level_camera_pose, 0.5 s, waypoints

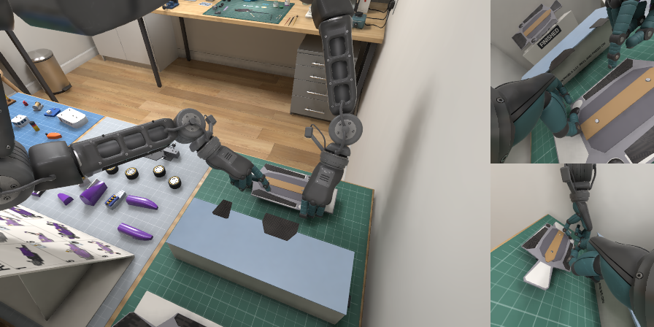R -14 572 434, 18 98 -10, 87 -21 -45, 0, tips 33 78 95, 29 110 121, 6 40 64, -10 38 58. L 153 591 373, 0 100 -4, 51 3 86, 13, tips 17 -26 108, 18 -65 108, 7 -43 74, -10 -40 66. Base. Camera 1470, -2 74 67, 100 2 0
R497643359518598490587479455000t500500500i500500500m500500500r500500500 L538648343500600496551503586013t500500500i500500500m500500500r500500500 B500500500

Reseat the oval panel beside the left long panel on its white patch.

R496643358518598490587479455000 L537648342499600496551504586007t501494496i499500500
